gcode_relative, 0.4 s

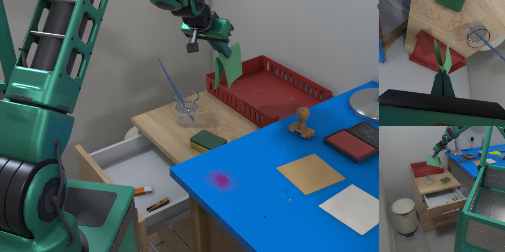R 473 739 353, 26 59 -76, -94 33 -6, 2. Camera 680 -633 1013, -19 81 -55, 98 20 -4

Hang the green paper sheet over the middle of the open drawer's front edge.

G91 G1 X-56.4 Y-81.5 Z-2.3 A-3.3 B0.8 C14.4 S5.2
